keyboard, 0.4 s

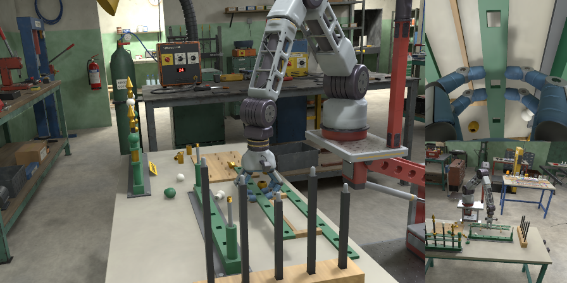R 107 453 1014, -2 100 0, -98 -2 -19, 23, tips 20 -20 130, 18 19 129, -18 19 129, -18 -20 129. Base. Camera 505, -1 26 96, 100 5 0

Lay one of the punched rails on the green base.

> a51 r60 s20 x15
